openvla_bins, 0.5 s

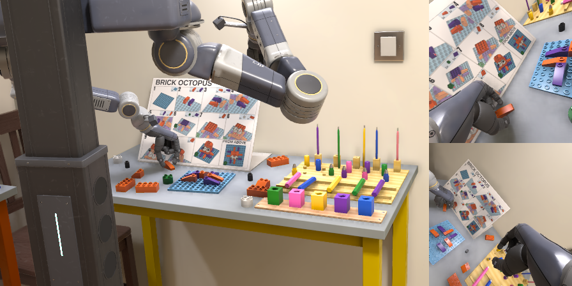R 118 -173 1629, 7 96 28, 11 -28 95, 9, tips 15 30 124, 15 64 126, 6 43 74, -10 40 66, -22 40 59. L -150 61 1928, 7 96 27, -82 21 -53, 16, tips 15 -25 125, 15 -68 126, 6 -43 74, -10 -40 66, -21 -39 60. Base. Camera 600, -7 -96 -27

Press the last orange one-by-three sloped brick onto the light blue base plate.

128 128 128 128 128 128 22 128 128 128 128 128 128 128 128 128 128 128 128 128 128 128 128 131 129 128 128 128 19 128 124 128 128 133 128 128 128 128 128 128 128 128 128 128 128 128 128
